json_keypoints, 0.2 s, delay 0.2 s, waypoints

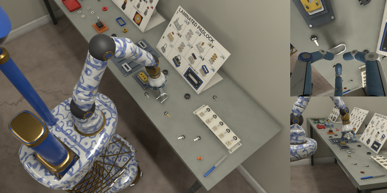R 439 -158 74, 12 -18 -98, 43 -88 21, 26, tips 0 -21 132, 18 10 132, -18 11 132. Base. Camera -172 -545 1285, 38 31 -87, 62 -78 0
{"arm": {"points": [424.2, -136.4, 191.3, 428.7, -137.4, 69.2, 448.6, -177.8, 78.9], "thumb": [0.0, -21.3, 132.1], "index": [17.8, 10.4, 132.2], "middle": [-18.4, 10.6, 132.3]}, "base": [0.0, 0.0, 0.000]}

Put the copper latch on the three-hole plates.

{"arm": {"points": [370.9, -280.7, 192.5, 391.7, -285.9, 72.6, 395.1, -326.8, 82.4], "thumb": [0.0, -20.7, 131.6], "index": [15.6, 9.1, 130.8], "middle": [-15.8, 9.3, 131.3]}, "base": [-0.8, -0.2, 0.000]}
